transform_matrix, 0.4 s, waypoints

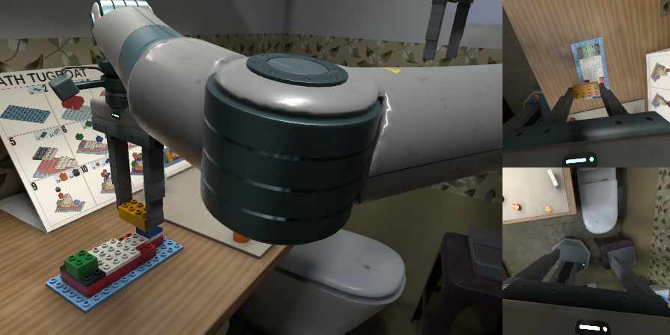R 407 -167 322, 0 0 -100, 0 -100 0, 128. L 508 598 102, 0 -1 -100, 99 17 -1, 62. Camera 32 829 385, 66 -65 -38, -68 -73 5
right matrix: 1.000 0.000 -0.002 0.407 0.000 -1.000 -0.001 -0.167 -0.002 0.001 -1.000 0.322; gripper: 0.128
left matrix: -0.169 0.986 -0.004 0.508 0.986 0.169 -0.009 0.598 -0.008 -0.006 -1.000 0.102; gripper: 0.062

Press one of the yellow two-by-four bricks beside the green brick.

right matrix: 1.000 0.000 -0.001 0.407 0.000 -1.000 0.000 -0.167 -0.001 0.000 -1.000 0.322
left matrix: -0.232 0.973 -0.002 0.519 0.973 0.232 0.001 0.660 0.001 -0.002 -1.000 0.090; gripper: 0.052
